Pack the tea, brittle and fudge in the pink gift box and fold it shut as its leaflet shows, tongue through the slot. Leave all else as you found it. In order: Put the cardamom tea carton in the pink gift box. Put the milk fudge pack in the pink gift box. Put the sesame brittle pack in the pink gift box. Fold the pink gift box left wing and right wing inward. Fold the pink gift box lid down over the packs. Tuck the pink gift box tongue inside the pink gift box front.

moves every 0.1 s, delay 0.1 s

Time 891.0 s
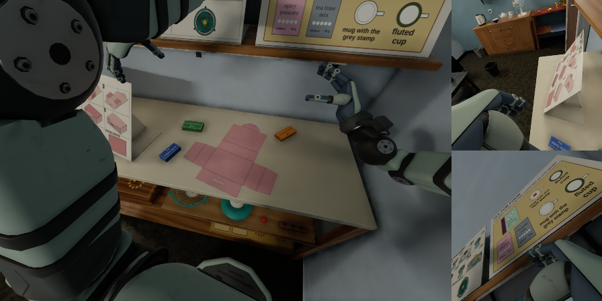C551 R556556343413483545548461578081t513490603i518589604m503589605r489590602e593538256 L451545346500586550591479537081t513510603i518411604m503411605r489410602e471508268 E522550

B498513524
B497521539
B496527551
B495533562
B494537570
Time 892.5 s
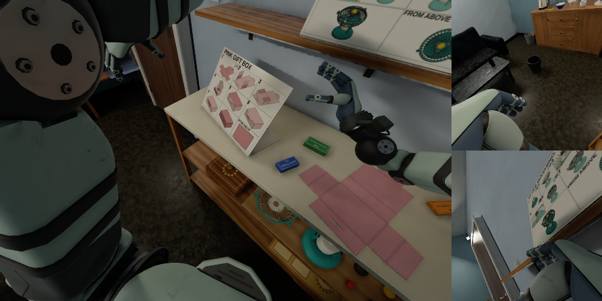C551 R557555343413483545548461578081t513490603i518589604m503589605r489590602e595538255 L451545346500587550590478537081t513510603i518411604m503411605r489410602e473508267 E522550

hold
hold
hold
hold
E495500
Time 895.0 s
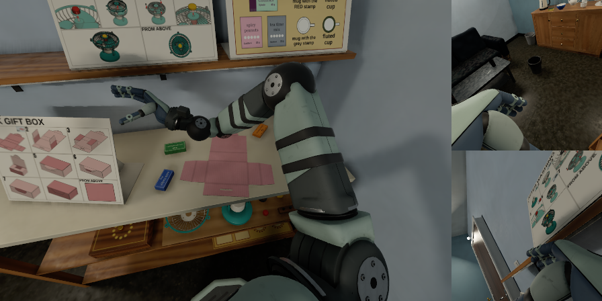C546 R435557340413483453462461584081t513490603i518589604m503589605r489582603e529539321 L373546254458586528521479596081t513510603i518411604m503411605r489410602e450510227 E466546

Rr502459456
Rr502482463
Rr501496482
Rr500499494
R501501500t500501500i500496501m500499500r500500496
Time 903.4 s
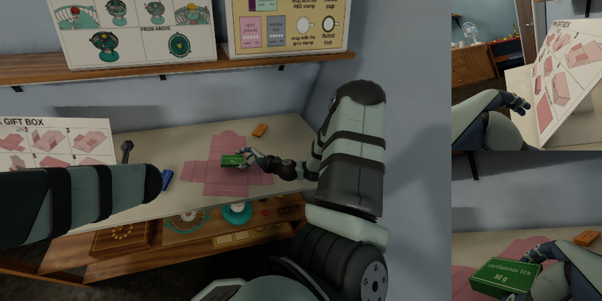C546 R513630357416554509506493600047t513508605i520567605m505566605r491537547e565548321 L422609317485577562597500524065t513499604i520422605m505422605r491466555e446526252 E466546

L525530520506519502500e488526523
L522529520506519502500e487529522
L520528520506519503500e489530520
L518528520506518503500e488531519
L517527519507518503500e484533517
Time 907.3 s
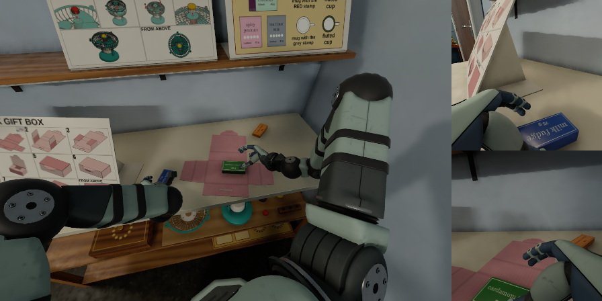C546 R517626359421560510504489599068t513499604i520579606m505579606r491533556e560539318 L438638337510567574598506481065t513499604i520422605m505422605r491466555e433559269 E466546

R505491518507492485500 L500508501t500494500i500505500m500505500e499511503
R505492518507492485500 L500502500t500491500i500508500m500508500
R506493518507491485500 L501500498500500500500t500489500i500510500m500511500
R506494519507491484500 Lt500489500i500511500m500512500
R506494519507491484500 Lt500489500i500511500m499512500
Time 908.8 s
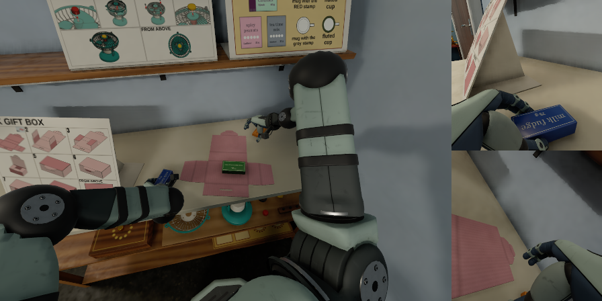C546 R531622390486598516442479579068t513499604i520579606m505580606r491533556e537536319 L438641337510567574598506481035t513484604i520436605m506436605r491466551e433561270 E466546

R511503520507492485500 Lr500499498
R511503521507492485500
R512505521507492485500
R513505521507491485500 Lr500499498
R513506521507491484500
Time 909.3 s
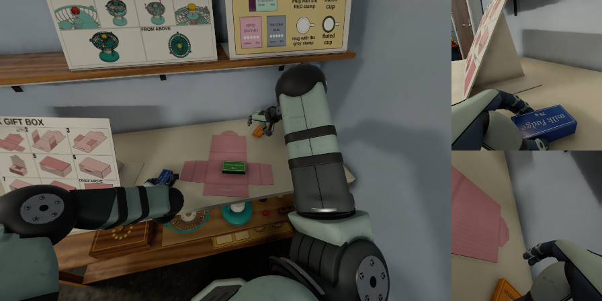C546 R538625402510596528426488567068t513499604i520579606m505580606r491533556e534543324 L438641337510567574598506481035t513484604i520437605m506436605r491465549e433561270 E466546

R514507521507492484500
R513507520507492486500
R508504512504495491500
hold
hold
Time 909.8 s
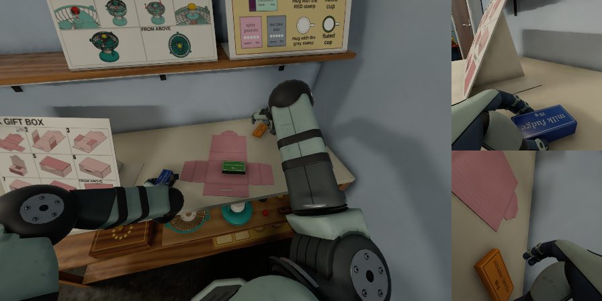C546 R544628411526589538417500556068t513499604i520579606m505580606r491533556e533550327 L437641337510567574598506481035t513484604i520437605m506436605r491464547e433561270 E466546

hold
R498510502 L502484499
R496522505501499500500 L504469499500501500500
R496525505 L508469501500507500500t502483496
R498520503500499500500 L514483500500515500500t502484497i499509499m500507499
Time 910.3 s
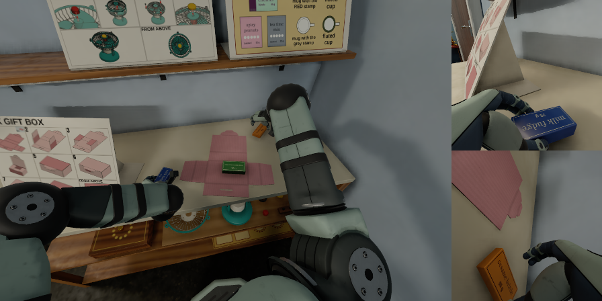C546 R543634413526588539417500555068t513499604i520579606m505580606r491533556e534555329 L439633337511567574598506480035t512485604i520437605m505437605r491464547e432554267 E466546

R499517501 L519492501501519500500t502482496m500507498
R500514500t500502500i500499500m500499500 L521497501501520500500i499510498
R500508500t500505500i500496500m500495500 L522499502500520499500m500508498
Rt500509500i500492500m500492500 L522499502500520499500
Rt500511500i500489500m500490500 L522499502500520500500
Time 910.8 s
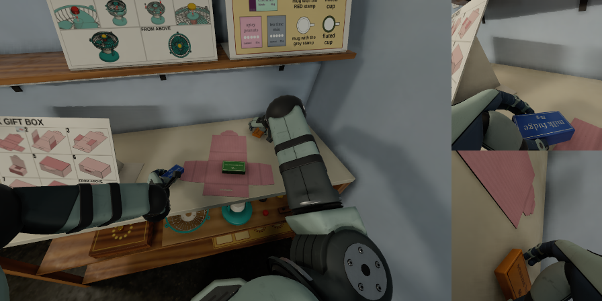C546 R543641414526588539416500555064t513502605i520578605m505577606r491533556e535560330 L450631339535567566585506448035t512485604i519437605m506437605r491464547e426548262 E466546

R501501498500500500500t500511500i500488500m500489500 L522499502500520500500
Rt500511500i500488500m500489500 L522499503500520499500
Rt500511500i501488500m500488500 L522498503500521499500
Rt500498500i501488500m500500499 L522498503501521500500
Rt500499500i501497500m500498499 L522499503501520500500
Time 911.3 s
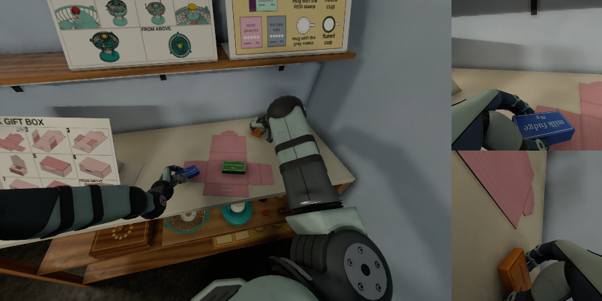C546 R543641415525588540416499555040t513512605i519566606m505565606r491533556e536560331 L463630340556567549561506421035t512485604i519437605m506437605r491464547e424547261 E466546

Rt500507499i500499499m500496498r500500499 L523500503500520500500
Rt501517497i500497499m500492498r500500497 L523499504500520499500
Rt501520496i500494499m500491498 L522499504500520499500
Rt501518497i500492499 L522499503500520500500
Ri500491499m500489497r500500498 L522499503500520500500
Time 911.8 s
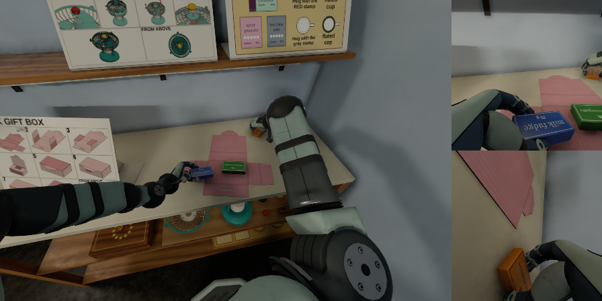C546 R543641414525588540416499555039t513514604i519566605m505565605r491534553e536560331 L475630341570567526529506405035t512485604i519437605m506437605r491464547e425551263 E466546

Rm500488497r500500498 L524499504500520499500
Rr500500498 L524499504500520499500
Rr500500498 L521499503501518500500
L513499501501511500500
Rr500501498 L505499500500504500500
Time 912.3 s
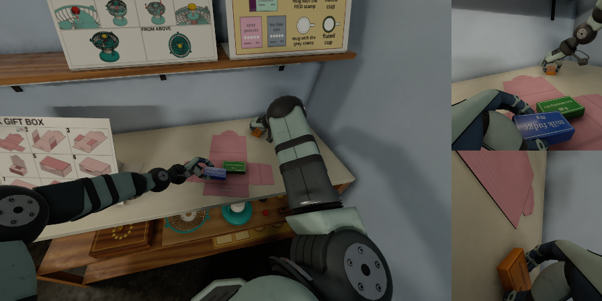C546 R543641414525588540416499555039t513513604i520565605m505564605r491534550e536560330 L487630343574567501495506400035t512485604i519437605m506437605r491464547e428558267 E466546

hold
hold
Rr500501498 L501509500
L503519501
L503521501
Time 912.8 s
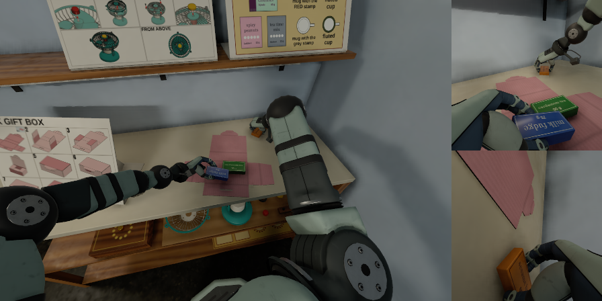C546 R543641414525588540416499555039t513513605i520565605m505564605r491535548e535560331 L488633343574567500494506400035t512485604i519437605m506437605r491464547e429562269 E466546

L501515501
L501511501
L501507502t502487498i500507499m500506499
L501504502t500495500i500502500m500502500
Lt499500500i500499500m500499500
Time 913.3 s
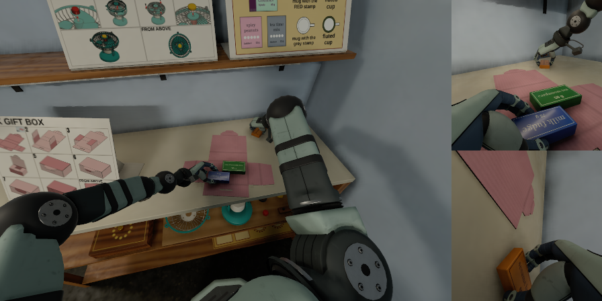C546 R543641414525588540416500555039t513513605i520565605m505564605r491535547e536560331 L489639344575567500494506400035t514485605i520437605m506437606r491464547e430566270 E466546

Lt498500500
Lt498500500i500499500m500498500
Lt499500500i500499500
Lt499502500i500497500m500496500
Lt499506499i500494500m500492499r500501502
Li500495500m499492499r500501504
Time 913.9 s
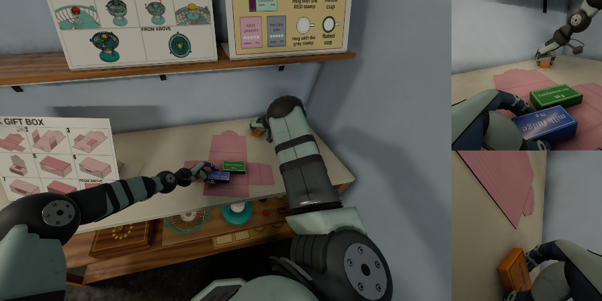C546 R543641415525588540416499555039t513513605i520565605m506564605r491535547e536561331 L489640345574567500494506400041t513488605i520434605m506434606r491464547e430567270 E466546

Lt500503500m499493500r500501504
Lm499499500r500501505
Lr500501504
Lt500499500m500502500r500501504
Re507499500 Lr500500502
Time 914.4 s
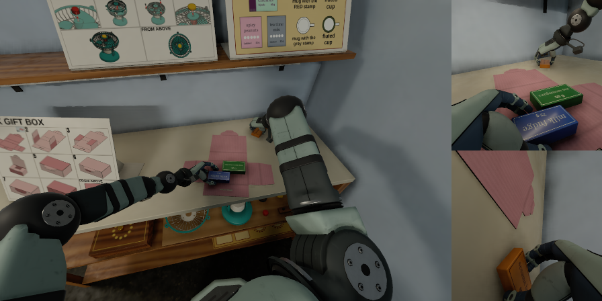C546 R543641414525588540416499555039t513513605i520565605m506564605r491535547e535560331 L489640345574567500494506400051t513492605i520430605m505428605r491466554e430567270 E466546

Re516494499
Re522492498 Lm500502500
Re523494498
Re525495497 Lm500501500
R501501497e526497497
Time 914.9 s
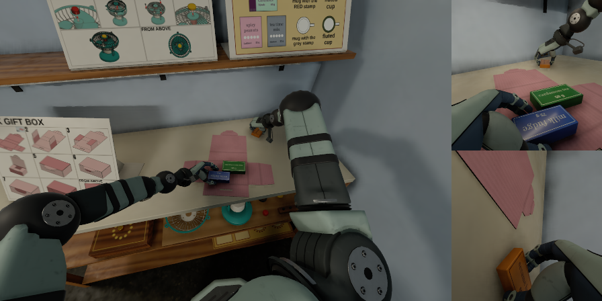C546 R543641415525588540416499555039t513513605i520565605m506564605r491535547e546556329 L489640345574567500494506400049t513491604i520430605m505430605r491466555e430567270 E466546

Re526500497
R500501497e525502497
R500488497e519495495
R500468497e510482491
R496457495500501500500t500515497i499494499m499491497r500501500 L497488498
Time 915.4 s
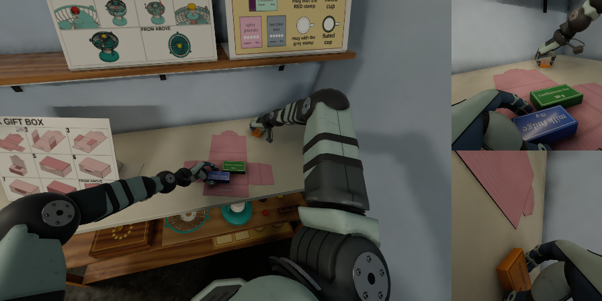C547 R543638414526588539417500555039t513513605i520565605m506564605r491535547e556551325 L488640345574567500494506400048t513491604i520430605m506431605r491466555e429567270 E466546

R492462488500505499500t501517497i499493499m499490497 L493470497
R485477479500510499500t501518496 L488459495501501502500
R478489469500516500500 L483459488502503506500
R474498463500519500500 L477466481503505511500
R472500461500520499500 L472472476504507514500
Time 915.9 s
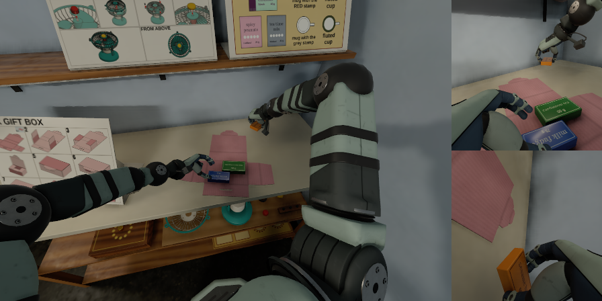C546 R536626405532589534427500569039t514513604i520565605m505564605r491536547e549535318 L483625341570571499491508401049t513491604i520430605m505430605r491466555e427549263 E466546

R473501461500520499500 L470478475505508516500
R473500462501520500500 L470484475505508517500
R473500462501520500500 L471490476505508517500
R473501462500520500500 L471495476505508517500
R473501463500520500500 L472501476504508517500
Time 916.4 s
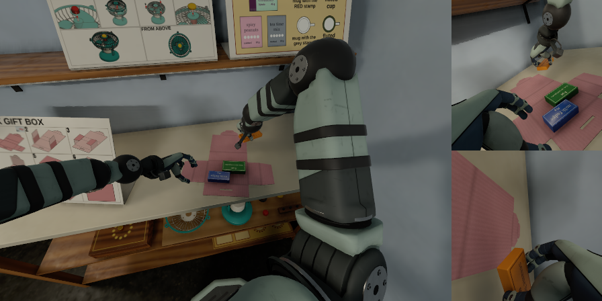C546 R522626385542588521457500590039t514513604i520565605m505564605r491536547e530528312 L466617330546589499475512404049t513491604i520430605m505430605r491466555e428532253 E466546

R473500463500520500500 L474505476504508517500
R474500463500520500500 L476510475505508517500
R474501462501521500500e462506488 L478514473505508517500
R473501463501521500500 L481518471505508517500
R473501463500520500500 L483521469505508517500
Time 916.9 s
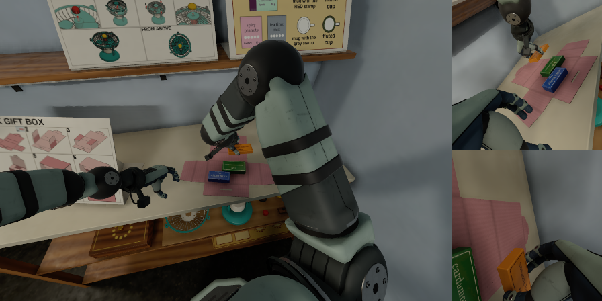C546 R508628366547588505492499600039t514513604i520565605m505564605r491536547e510529305 L453622317517598503459510410049t513491604i520430605m505430605r491466555e433526248 E466546

R480500472500515500500t500518497m500490497 L488517476503505513500
R491500486 L494508488501502506500
R499500497500502500500
hold
R501499500
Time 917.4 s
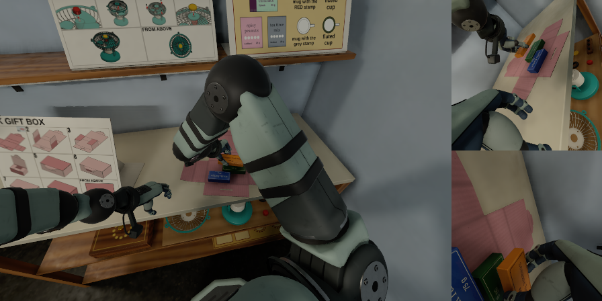C546 R501628357547588496509499600039t514513604i520565605m505564605r491536547e504531302 L448628310503600506452507413049t513491604i520430605m505430605r491466555e435525248 E466546

hold
hold
L502499499
hold
hold
hold
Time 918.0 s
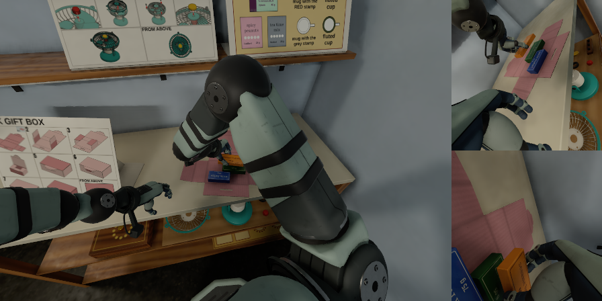C546 R501628357547588496509499600039t514513604i520565605m505564605r491536547e504531302 L448628310503600506452507413049t513491604i520430605m505430605r491466555e435525248 E466546

R502508499500497500500
R504516498500495500500
R503518498
R501513499t499514498i499495499m500492498
R500507499t500505500i500498500m500497500
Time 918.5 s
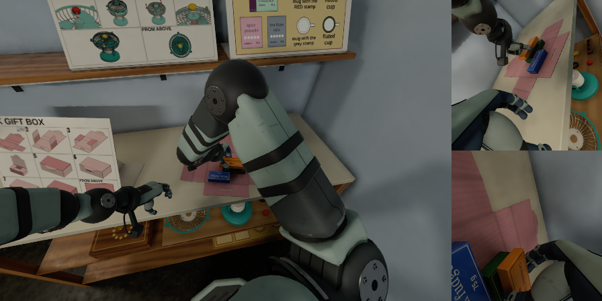C546 R502634357547588498505500600039t514513604i520565605m505564605r491536547e502534304 L448628310503600506452507413049t513491604i520430605m505430605r491466555e435525248 E466546

Rt500499500i500501500m500501500
hold
Ri500501500m500501500
Rt500499500i500501500m500501500
Rt500497500i500503500m500503500
Rt500494500i500506500m500507500r500499502
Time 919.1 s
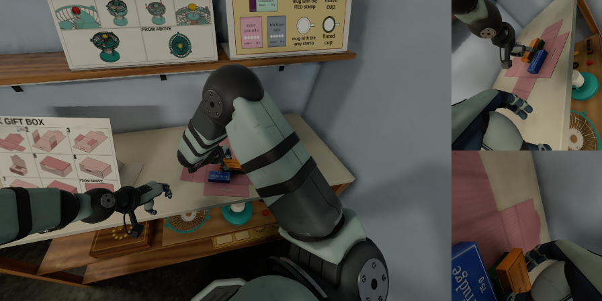C546 R502635357547588498505499600045t513510605i520567605m505567606r491536547e502535305 L448628310503600506452507413049t513491604i520430605m505430605r491466555e435525248 E466546

Rt500496500i500505500m500506500r500499504
Rr500499504
Rt499500500r500499505
Rr500499504
Rr500499504
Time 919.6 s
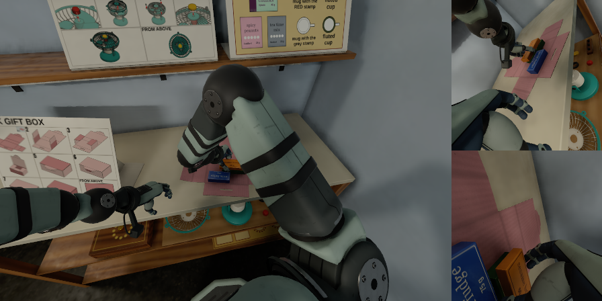C546 R502635357547588498505499600054t513506605i520572605m505572606r491534553e502535305 L448628310503600506452507413049t513491604i520430605m505430605r491466555e435525248 E466546

hold
hold
R499481499
R497464500500499500500
R497463505499496502500
R499476510496492504500
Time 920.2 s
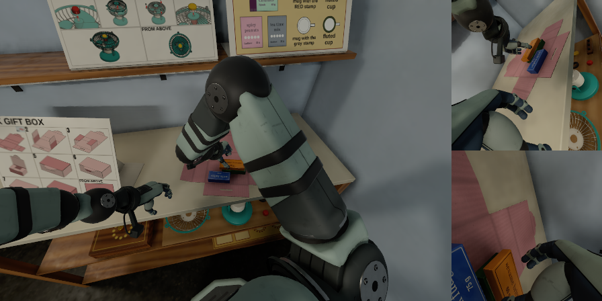C546 R501626357547588499503500600053t513506605i520572605m505572606r491534555e507528301 L448628310503600506452507413049t513491604i520430605m505430605r491466555e435525248 E466546

R502488516494488507500
R503495519494485508500 L502500501
R503498520494484509500 L514501502
R502498520494484509500 L526501503e509502504
R503498521494484509500 L532501503e507502504
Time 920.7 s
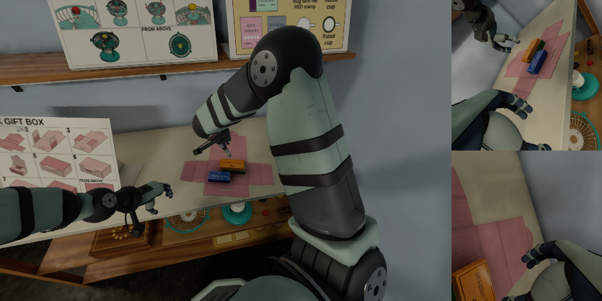C546 R502621366535594499479508597053t513506605i520572605m505572606r491534555e525524306 L452628311503600506452507413049t513491604i520430605m505430605r491466555e438525249 E466546

R503498521494484509500 L533501504e504503504
R502497521493484509500 L533501504e504504505
R501498520493483508500 L532501505e504505506
R502498520494483508500 L532501504e501506507
R502498520494484509500 L532501504e500508509
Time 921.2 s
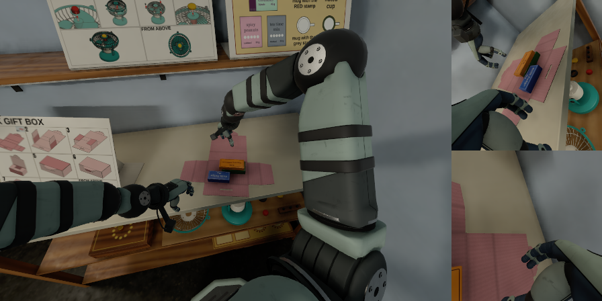C546 R502621378520598496449514585053t513506605i520572605m505572606r491534555e541528313 L469629313503600506452507413049t513491604i520430605m505430605r491466555e440526251 E466546

R501498520493484509500 L532501504e503509509
R501498519493485509500 L530501504e503510510
R501499512496491505500 L519500502e501507507
R500498504499497502500
hold
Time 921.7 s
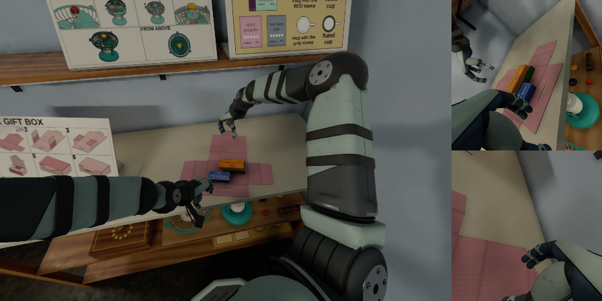C547 R503621386509599490430513570053t512506605i520572605m505572606r491534555e546535318 L482630315503600506452507413049t513491604i520430605m505430605r491466555e440529254 E466546

hold
hold
hold
R501500499 L500500499
R500500499
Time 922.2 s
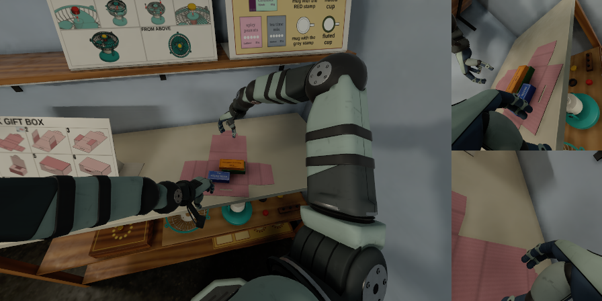C546 R503620386509599491430513570053t512506605i520572605m505572606r491534555e547535318 L482630315503600506452507413049t513491604i520430605m505430605r491466555e440529254 E466546

hold
hold
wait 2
Lt513495501i501491499m500496501r500500501
Lt536475495i502474494m500483501r500501513
Lt546455481i502460485m499461495r498479540
